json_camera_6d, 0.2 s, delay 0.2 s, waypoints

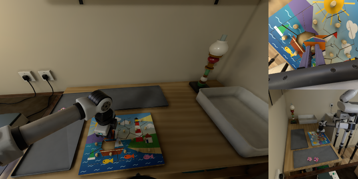R -119 216 514, 0 78 63, 16 -62 77, 11. Base. Camera 560, 0 -78 -62
{"arm": {"position": [-0.119, 0.216, 0.514], "rotation": [-0.987, -0.099, 0.124, 0.159, -0.617, 0.770], "gripper": 0.011}, "base": [0.000, 0.000, 0.000]}

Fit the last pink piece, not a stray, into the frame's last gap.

{"arm": {"position": [-0.133, 0.245, 0.511], "rotation": [-0.992, -0.078, 0.097, 0.124, -0.621, 0.774], "gripper": 0.000}, "base": [0.000, 0.000, 0.000]}
